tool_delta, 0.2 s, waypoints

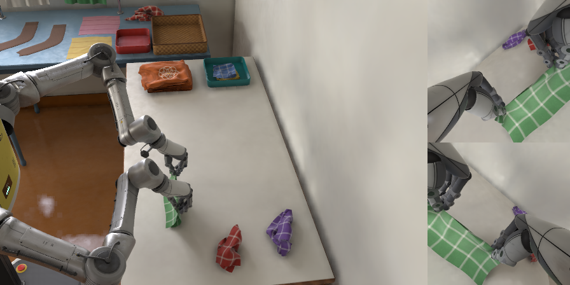R -96 1204 981, -1 100 0, 97 1 22, 0, tips 17 39 135, 25 53 135, 7 52 136, -11 51 131. L -119 1205 1144, -2 100 0, -100 -2 -5, 0, tips 17 -42 135, 21 -56 136, 5 -52 136, -11 -52 132. Base. Camera 1288, 1 68 74, 100 -2 0

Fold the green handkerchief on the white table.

R497517508502500500500t503525490i497487494m499492496r500500500 L497483509498500500500t504473488i500518493m500507496r500499500 B500500500
